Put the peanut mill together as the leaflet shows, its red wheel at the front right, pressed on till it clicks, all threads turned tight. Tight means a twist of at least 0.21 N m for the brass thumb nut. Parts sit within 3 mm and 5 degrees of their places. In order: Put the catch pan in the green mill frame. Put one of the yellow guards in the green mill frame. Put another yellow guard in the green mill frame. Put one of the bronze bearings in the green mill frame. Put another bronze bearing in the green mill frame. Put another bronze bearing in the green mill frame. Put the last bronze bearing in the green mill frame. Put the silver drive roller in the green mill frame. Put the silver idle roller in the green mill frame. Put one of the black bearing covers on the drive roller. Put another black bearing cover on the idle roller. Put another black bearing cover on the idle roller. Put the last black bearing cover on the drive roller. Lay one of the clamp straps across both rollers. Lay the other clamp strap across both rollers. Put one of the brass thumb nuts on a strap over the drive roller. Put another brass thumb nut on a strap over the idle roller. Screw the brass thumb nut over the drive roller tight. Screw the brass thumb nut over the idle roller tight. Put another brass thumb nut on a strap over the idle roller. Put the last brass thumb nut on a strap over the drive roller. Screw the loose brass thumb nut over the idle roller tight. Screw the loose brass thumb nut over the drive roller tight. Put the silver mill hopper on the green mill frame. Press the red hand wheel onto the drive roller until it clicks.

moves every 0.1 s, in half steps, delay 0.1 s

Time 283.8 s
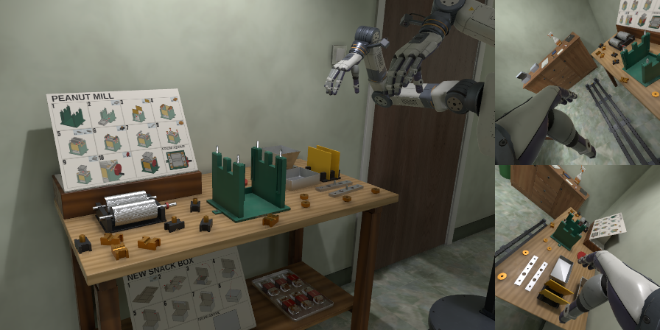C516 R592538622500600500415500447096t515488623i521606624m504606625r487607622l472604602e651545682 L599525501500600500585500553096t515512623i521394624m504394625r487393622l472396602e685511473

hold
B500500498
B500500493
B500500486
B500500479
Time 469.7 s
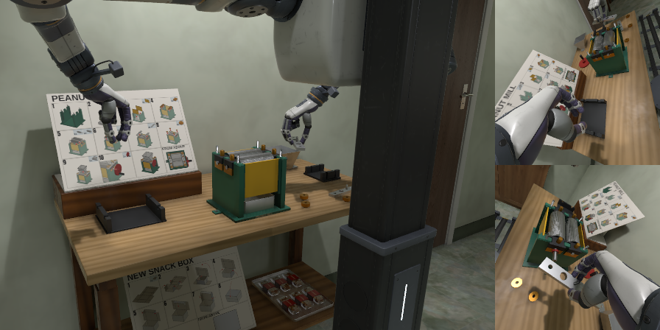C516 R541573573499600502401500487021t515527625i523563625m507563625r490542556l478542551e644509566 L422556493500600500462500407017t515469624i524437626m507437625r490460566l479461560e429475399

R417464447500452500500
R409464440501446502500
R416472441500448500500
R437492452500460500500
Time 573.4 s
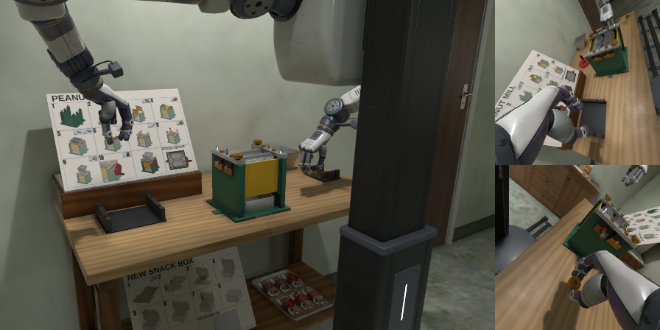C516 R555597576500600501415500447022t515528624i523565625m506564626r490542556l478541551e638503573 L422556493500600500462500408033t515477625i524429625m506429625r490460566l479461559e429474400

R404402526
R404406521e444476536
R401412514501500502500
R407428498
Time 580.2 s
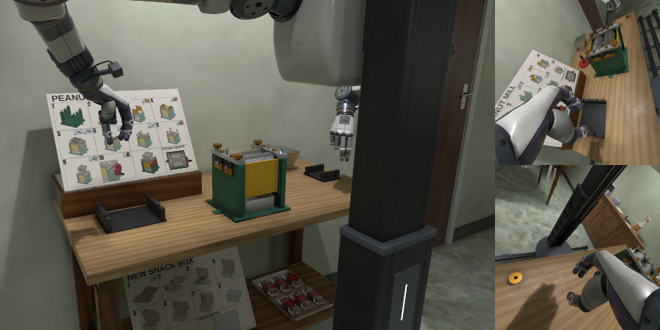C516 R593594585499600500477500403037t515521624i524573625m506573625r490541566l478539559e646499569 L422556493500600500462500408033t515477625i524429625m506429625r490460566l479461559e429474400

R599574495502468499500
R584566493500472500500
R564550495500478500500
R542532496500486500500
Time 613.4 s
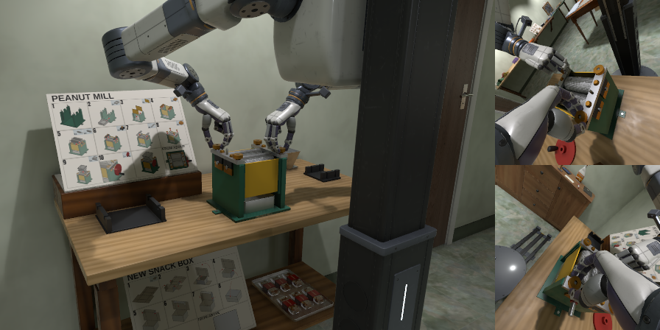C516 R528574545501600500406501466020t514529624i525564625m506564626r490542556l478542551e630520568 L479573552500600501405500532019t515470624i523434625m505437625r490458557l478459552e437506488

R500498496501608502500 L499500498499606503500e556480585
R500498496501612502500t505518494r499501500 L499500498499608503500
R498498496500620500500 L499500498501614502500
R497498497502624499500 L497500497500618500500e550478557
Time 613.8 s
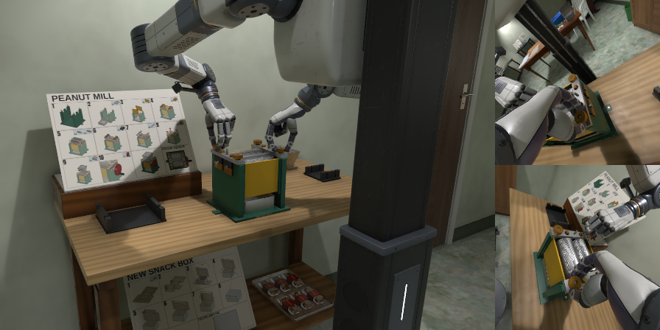C516 R529574545500600499405500531020t514530624i525564625m506564626r490543556l478542551e633530558 L479574553500600501444500583019t515470624i523434625m505437625r490458556l478458551e445503500

R497498497502624499500 L497500497498618501500
R497498497502616499500t502512496i498493498m500493497 L497498499499612503500t501487496i499507498m501506497
R497498497501580497500t500504499i499498499m500498499 L497500499501576502500t501496499i500502499m500502499
R497498497501532497500t500499500i500501500m500502500 L496500500500528500500t501501500i500498500m500499500
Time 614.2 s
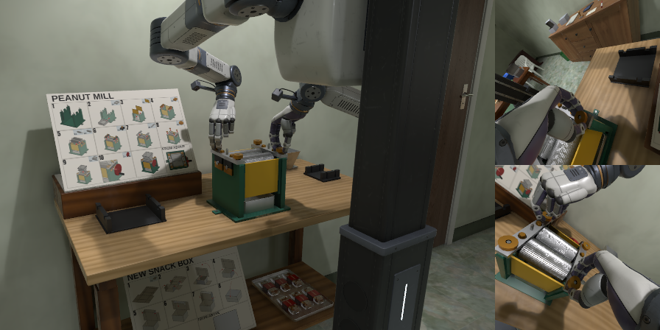C516 R529574545499600499456500590020t515529624i524564625m506564626r490543556l478542551e621549537 L480573552500600500519500598020t514470624i523434625m506436625r490458556l478458551e453499509

R497498499501462497500t501497500i500504500m500503500 L496500500500460500500t501503500i500496500m499497500e493502494
R497498499502408499500t501496500i500505500m500504500 L498500501500410500500t501503499i500495500m500495500
R500500500502380499500i500503500e588408612 L498500501500382500500t501502500i500498500
R502500499500374500500 L500500500501378497500t500502500i500501500m500497500
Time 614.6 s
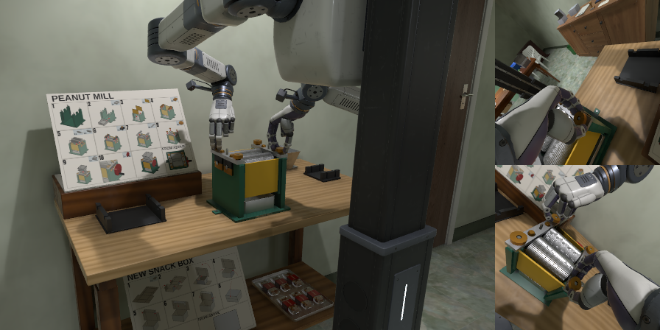C516 R528574545500600500423500564029t515525624i524569625m506569626r489543556l478542551e627543545 L479573552499600500478500598029t514475624i523430625m505432625r490458556l478458551e451501507

R502500499500376500500 L498500501502380499500t500502500i500501500r500502503l500500503
R502500499500380500500m500502500r500499501l500499501 L499500498502384499500m501499500r500502506l501502505e442520430
R501498502498386501500i500501500m500501500r500500503l500500503 L499500498501386497500i500499501r500501505l501503505
R500498504498392501500r500500504l500499504 L500500500501392497500r500500503l501502504e442512416
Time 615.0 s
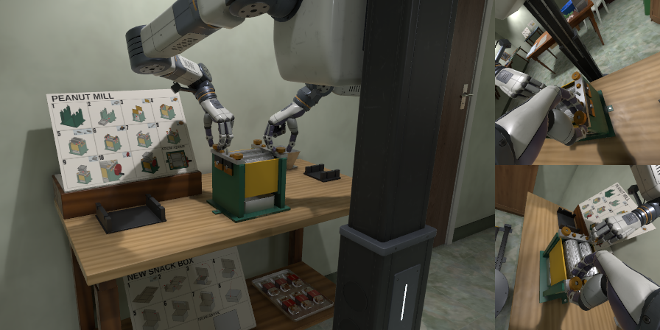C516 R528574544501600501400501496030t515524624i524569625m506570626r490542557l478542552e633527560 L479573552499600500420499560031t514476624i523431625m506430625r490460560l478459555e443504497

R500500504498394501500r500499503l501498506 L500500500501394497500r500500502l500500503
R499500503498392501500i499500500r501497504e440478542 L503498501501396497500r500500502l500500502
R498500501498392501500r500498504l501499502 L502498499504394498500r500500502l500500502
R497500499498392501500r500499505l500500502 L500496500504396498500r500500502e459492420
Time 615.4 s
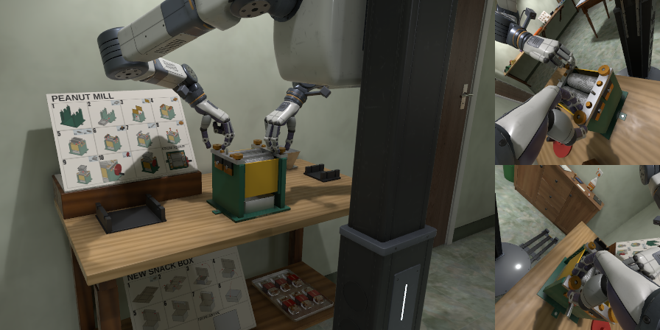C516 R528574545500600501428500431031t515524624i524570625m506570626r490540562l478540558e626517572 L479574552499600499400499494031t514476624i523430626m506430625r490460563l478461558e433506481

R499500498500396500500r500500502 L500498500502400499500r500500502
R499500498500400500500r500500502 L500498500501404497500
R500500500500406500500l501499501 L504498500503410497500e491514445
R498500501499408498500 L506498499504414498500e509552443
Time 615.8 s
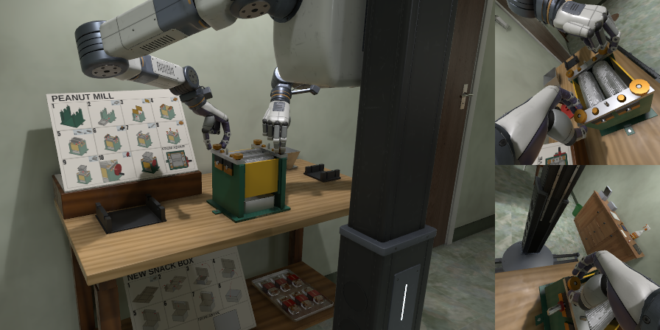C516 R528573545499600500488500401031t515524624i523570625m506570626r490540565l478540559e610517577 L478574552499600499426499432031t514476624i523430626m506430625r490460565l479461559e426504468

R498500501501402497500 L506498499502410499500e534592443
R499500498502398499500m500498499 L502498499502402499500i500502500m500501500e550608451
R500500500502416499500t500504500i500496500m500494499 L498498501502418499500t501496501i500506500m500505500
R500500500501450497500 L498496501503450501500t501496500
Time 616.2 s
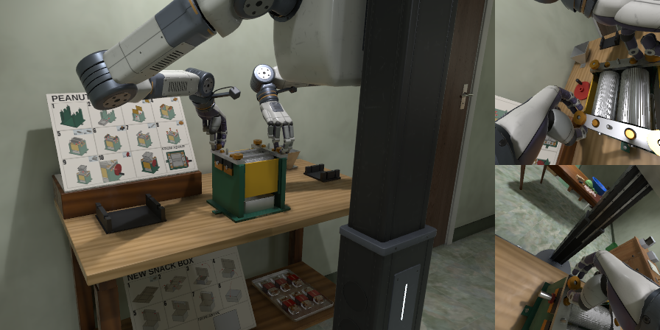C516 R528573545499600500551501414030t515524624i523570625m506569625r490540566l479539560e592516579 L479574552501600500480500402030t514476624i523431626m506431625r490460565l479461559e431519457

R501500502499478498500t500504500i500496500m500496500 L499498503501478502500t500496500i500507500m500505500
R501500502500492500500t500499500i500496500m500496500 Lt500495500i500501499m500505500
R500500500i500496500m500501500 Lt500501500m500505500
Rt500501500i501500500m501500500 Lt501495499i500505499m500501499
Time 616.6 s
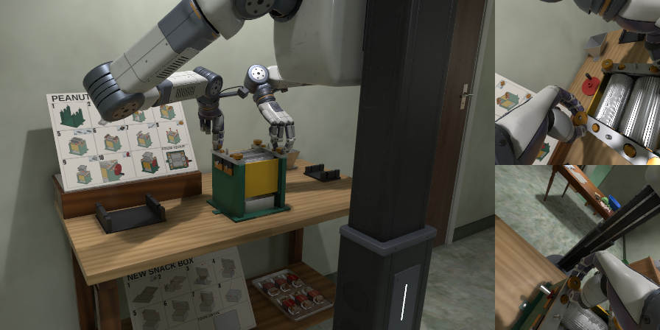C516 R528573545499600500564500423024t515526624i524565625m506565625r490540566l479539560e587515579 L479573552500600500495500400023t514474625i524435626m506436626r490460565l479461559e434525456

Rt501508499i500497499m500497499r500501499l500500499 L500500500500500500500t501489497i499509498m500504497r500500498l500500498
R498500501500508500500t501514497i499495498m500494498r500500497l501500497 L500502500500508500500t502485496i499511498m500506497r500500497l501500497
R500500500500542500500t501511497 L502502499500542500500t502487497i498509498
R500500500500576500500t501511497i499494498m500494498r500500497l501500497 L501502497498574501500t502486496r500500497l501499498e463440515
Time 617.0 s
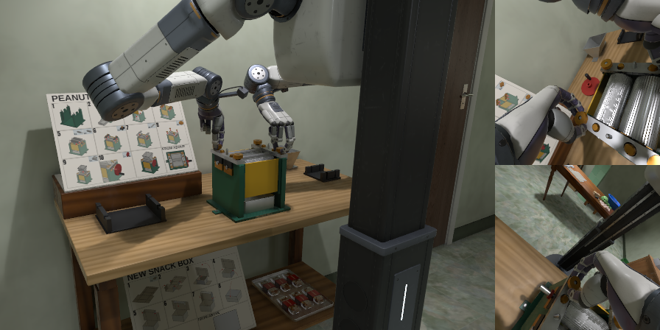C516 R528573545500600500561501420022t515528624i524565625m506565625r490540564l479539558e587515579 L479573552500600500490500400021t515473624i524437626m507437625r491460563l479461557e434524456

R502500499498594501500r500500497l501500497e581506501 L499502498498590501500t502486496i498510497m499506498r500500497l500500498
R500500500498596501500r500500497 L497502499500592500500t502484496i499511497m499507498l500500498
R500500500500594500500m499494498r500500497l500500498 L499500498499590498500t502482495i498513496m500508497r500500497l500500498
R500500500500596500500t501511497r500501497l500500498 L499500498499592498500l500499498
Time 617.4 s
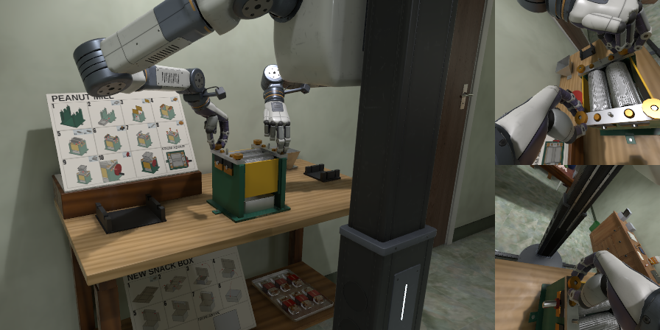C516 R528574545500600500502500400021t515528624i524564625m507564625r490540561l480539555e601516578 L479573552499600500436500423020t515472624i524436626m506437625r491460560l479460555e428513461

R502500499500600500500t501513496i499494498m499493497l500501498 L499500498499598498500t501482495r499499497l500499498
R502500499499602503500t501511497i499495499m500494498r500501498l500501498 L499500498499602498500l500499498
R502500499499606503500t502513497i499494499m500493498 L499500498500604500500
R499498498500606500500t502515496i498493498m500492497r499501498l500501499 L497500499500604500500r500499499l500499499
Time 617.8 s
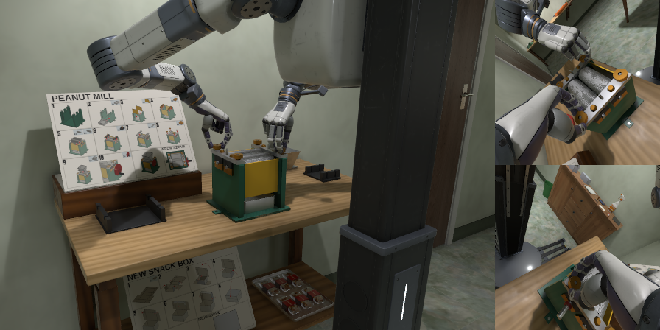C516 R528574545500600500431500428021t515528624i524564625m506565625r490541558l479540552e623517573 L479573552500600501401500489020t515472624i524436626m506437625r490459557l478459552e433512476

R499498498500606500500t502516495i498492497m500491496 L497500499498604501500t502483495i498512496l500499499
R499500498500604500500r500501499l500501499 L497500499498602501500t502487497i499510497m500506498r500498499e547480589
R499500498500606500500t502517495i499491497m499489496r500502499l500501499 L497500499499604503500t502485496i499511497m499507497e548468586
R499498498500610500500i499491498 L497500499501606502500t502483495i498512496m499508497
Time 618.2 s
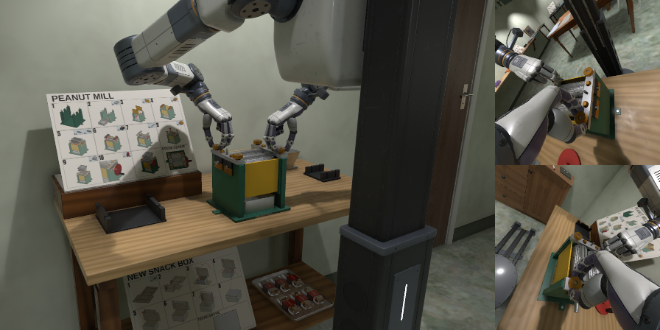C516 R528574545500600500400500492020t514529624i524564625m507564625r490542556l478541551e633523565 L479573552500600500418500557021t515472624i524436626m506436625r490457556l478458551e442508493

R498498496501616502500 L497500499501610502500t502482494e551470574
R497498499502620499500 L497500499501614502500
R497498499502624499500 L498500501499618503500
R497498499501624497500m500490496 L498500501499620503500t502483495e535466543
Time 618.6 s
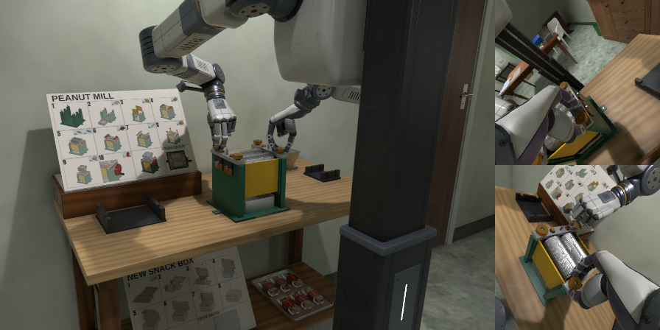C516 R528574545499600499426500567020t514528624i524563625m506564625r490543556l478542551e627541547 L480573552500600501482500598020t514472624i523436626m505437625r490457556l478458551e451503506

R499498498501600497500t501508498i499496499m500495498 L496500502498596501500t501492498i500506498m500504498e521458532
R499498498501558497500t499500500i500501500m500501500 L496500502500554500500t500501500i500499500m500499500
R499498498501496497500t500498500i500503500m500502500 L496500502500494500500t500502500i500497500m500497500
R500500500501432497500t500496500i500504500m500504500 L498500501503434501500t501504500i499495500m500496500e487514486
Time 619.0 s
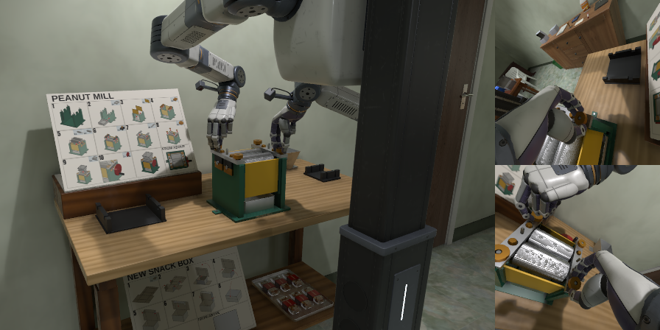C516 R528573544499600500460500592024t513527624i524565625m506566626r490543556l478542551e617550536 L479573552500600500522500597024t514474624i524435626m505435625r490457556l478458551e454498510

R500502500502390499500 L500502500502392499500t501504500i500495500m500496500
R503502501502376499500t500498500 L501502502502380499500t500502500e462522460
R502500499500376500500t501500500i500502500m500501500r500499502l500499501 L500502500499378498500
R502500499499378498500 L497500499500380500500i500499500r500501504l501502502
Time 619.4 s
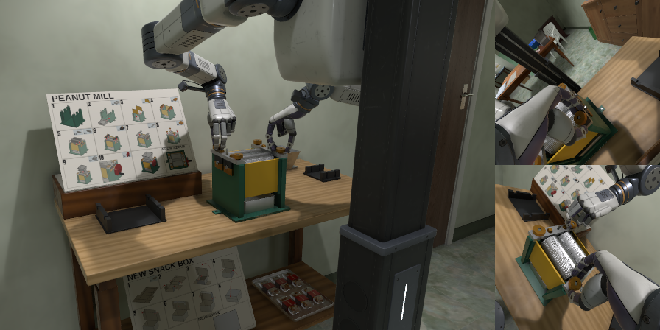C516 R528574545500600501407500536030t514524624i524568625m506569625r490543556l478541551e632533555 L479573553499600500449499586031t514477624i524430626m505431625r490457556l478458551e447502503

R500500500498384501500t501500500m500501500r500498506l501498505 L498500496501386497500t501499500m501499500l500501503e438516425
R501500502498388501500r500499504l501499504 L499500498502392499500i500500499r500502507l501502506
R500500504498392501500l501498504 L502500499502396499500i500501500l500501504
R500500504498396501500r500500502l500500504 L503498501501398497500r500501504l500500503
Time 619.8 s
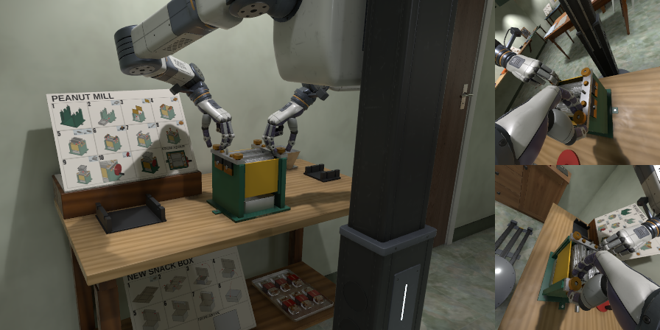C516 R528574545500600501408501461030t515524624i524569625m506570625r490541561l479539555e630517570 L479574552499600499404499528031t515476624i523430625m506430626r490459563l479460556e436505488

R499500503498396501500 L502498499503400497500r500500502l500500502e453504411
R500500500499396498500r500500502 L501498497504400498500r500500502
R499500498499396498500r500500502l501500502 L501500497502402499500
R499500498499398498500r500500502 L502500499502402499500l500500501
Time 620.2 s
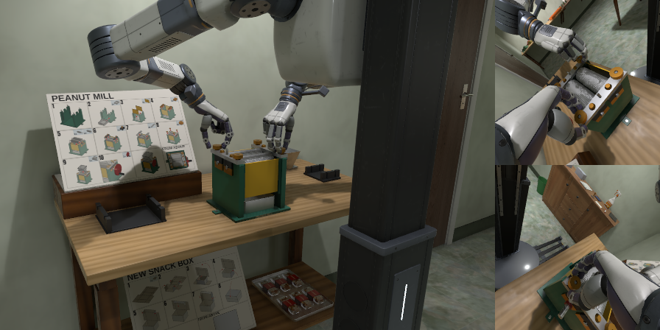C516 R528574545500600501455501411030t515524624i524569625m506570625r490541564l478539559e616515577 L478574552499600499408499461031t515476624i523430626m506430626r490460565l478460558e428505472

R497500499499406498500r500500502 L502500499502410499500r500500501
R498500501499410498500 L506498499504416498500e495520450
R500500500499408498500r500499501 L506498499502416499500l501501501e515562445
R500500500500404500500 L504498500502408499500e539602445
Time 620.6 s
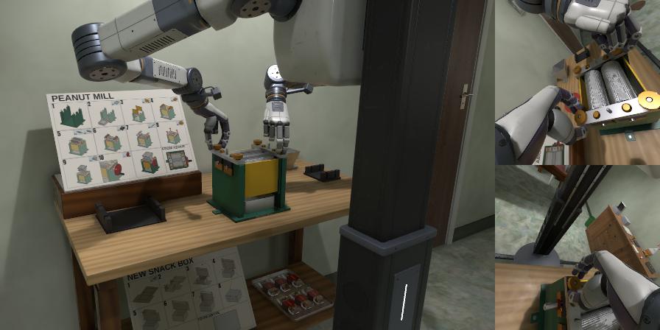C516 R528574545499600500517500401030t515524624i524569625m506570625r490541566l479539560e599514579 L479574552500600499446499416031t515476624i524430626m506430626r490460566l478461559e427510462

R499500498502402499500t500504501i500495500m500495500 L500498500502404499500t500496500i500507499m500505499e560618453
R500500500501426497500 L500498500502426499500m500505499e554592469
R500498500501460497500t500504500i500495500m500495500 L498498501503460501500t500496500i500506500m500505500
R501500502499484498500t500500499i500494500m500495500 L499500503501484502500t500496500i500501500m500501500
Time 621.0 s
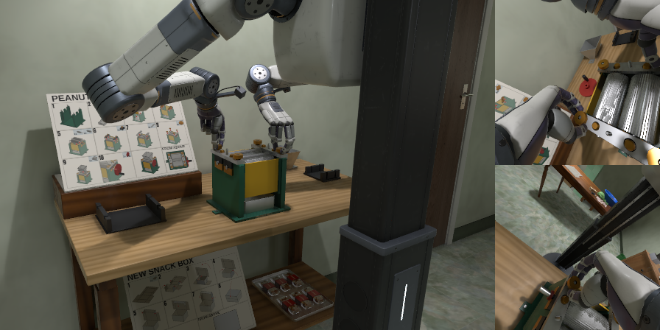C516 R528573545500600500562500422024t515526625i524565626m506565625r490540566l479539560e587513580 L479573552501600500493501400024t515473624i524435626m506434625r490460566l479461560e436527455

Ri500499500m500495500 Lt500495499i499502499m500501499r500500499l500500499
Rt501504499i499498499m500499499 Lt501488497i499506498m500504498r500500497l500500498
Rt501513498i499495498m500497498r500500498l500500498 Lt502481494i499509497m500508497l501500497
Rt502519496i499492498m500494497r500500497l500500497 Lr500500497
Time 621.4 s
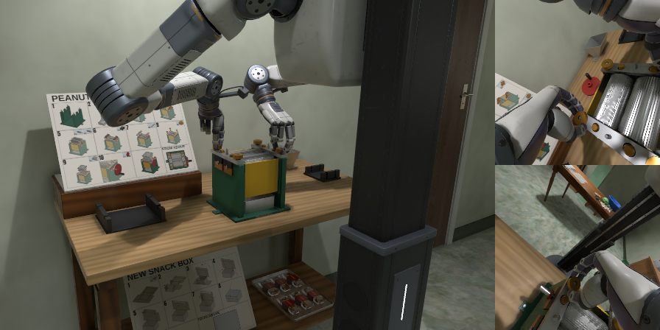C516 R528573545500600500564500423023t515526624i524564626m506564626r490540566l479539560e586513580 L479573552500600500495500400022t515472624i524435625m506435625r490460564l479461558e436527455

Ri499491498m500493497r500500497 Li498510497m499508497r500500497l501499497
R500500500500504500500t502519494i498489496m500491496r500500497l501500497 L500500500500504500500t502480494i498511497m499509497r500500497
R500500500500538500500t502521493i498487496m500489496r500500497 L500500500500536500500t502478493i498512497m499510497r500500497l500500498
R500500500500576500500t503522493r500500497l501501498 L502500499498576501500t502480493i498511497m500509497r500500497l500500498e454428519
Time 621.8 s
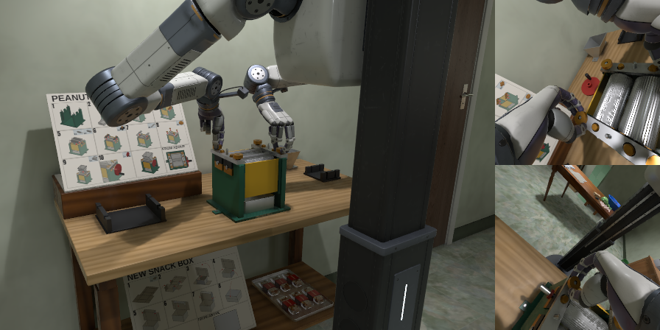C516 R528574545500600500557500418020t514529624i524564625m506563625r490540561l479539556e588513580 L479573552500600500486500401020t515471624i524436625m506436625r490460561l479460555e435525455

R500500500500596500500t503523492r500500497l500500498 L500500500500594500500t501484496i498509498m500507498l500500498e441394540
R503500501500596500500m499489495l500500498 L500500500500594500500t501482494i498510497m500508497r500499497l500499498e450390555
R502500499499592503500t503524492i497487496r500501497l500500498 L497500499499588498500t502478492i498512496m500509496l500499498e474416558
R502500499499590503500l500501498 L496502500499586498500t502477492m500510496
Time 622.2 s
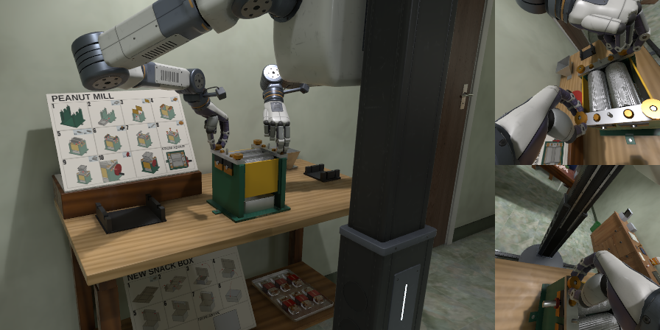C516 R528574545500600500503500400019t514529624i524564626m506563625r490540559l479539554e600515579 L479573552499600500436500423020t516471624i523436626m506436625r490459558l479460552e427510462

R502500499500594500500 L498500501499590498500r499499499l500499499
R502500499500596500500 L498500501500594500500t500478492i498514495
R500500500500604500500t505524491r499501499l500501499 L498500501500604500500
R501500497499610503500e585516459 L500500500500608500500r500498499e540498589
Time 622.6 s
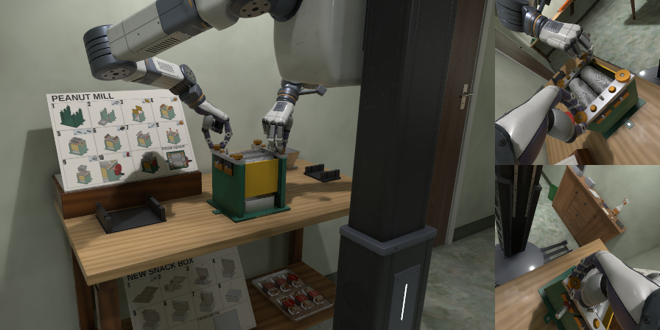C516 R528574545501600500434501425019t514529624i523564626m506563625r490541557l479541552e621515575 L479573552500600501401500484020t516470624i524435625m506435625r490458557l478459551e430507476

R501500497499610503500 L500500500498606501500
R501498497501606502500t504524492i498486495r500502499l500501499e556542444 L500500500498604501500
R500498496500604500500 L498500501498604501500
R500498496500608500500 L498500501498606501500e559482581
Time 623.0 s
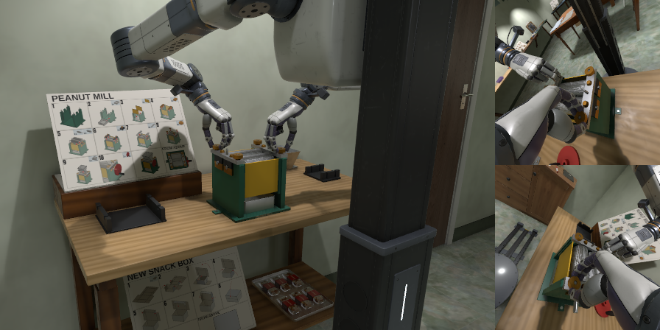C516 R528574545500600500402500480019t514529624i524564626m506563625r490543556l478542551e631520568 L479574552500600501411500545020t516470624i524436625m506435625r490457556l478459551e437505489

R498498496500614500500 L500500500499612503500
R498498496502620499500 L499500498499618503500
R497498499502624499500 L497500499499620503500t496479493e549476555
R497498499502628499500t508523492i498487496m499488495 L495500498499622503500
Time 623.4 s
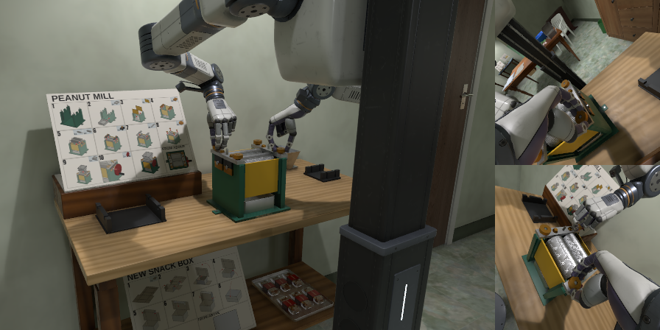C516 R528574545499600499422500563019t510529624i524563625m506565625r490543555l478542551e628541547 L480574553501600501477499597018t519470624i523434625m506439624r490457556l478459551e451501506

R498498501502610499500t506513497i499493498m500492497 L490498498499604503500t497488497i500509498m500503499
R500498500503570497500t503501500i499500500m500498500 L491498500499566503500t500499500i500502500m500499500
R501500502503516497500t501497500i499504500m500500499 L490500502499514503500t499502500i500499500m500495501
R503500501501460497500t501495500i500505500m500502499 L490500502499460503500t498504500i499496500m501493501e492500493
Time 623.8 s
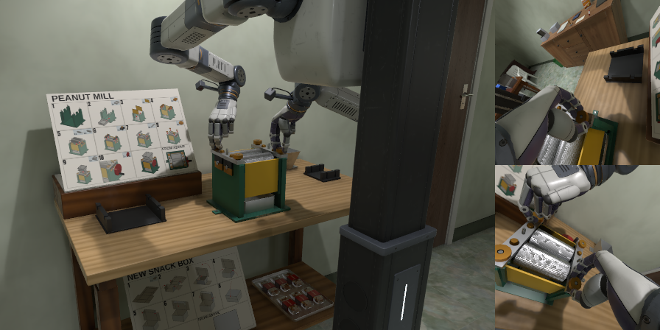C516 R528573544499600500463500593021t510529624i525563625m506567626r490543555l478542551e617552534 L480573552501600500525499597020t522471624i523433626m505439624r490457556l478459551e454499510

R503500501501422497500t502495500i499506500m500504499r500499502l500499501 L490500502499422503500
R500500500501406497500t503496500i500506500r500498504l500499503e570428587 L496500502500408500500i500498500
R499500498500404500500t503498500i500503500m500501500r500498507l501498506 L499502498500406500500m500500499
R502500499500404500500t502500500r500500505l501499504 L499502498502406499500
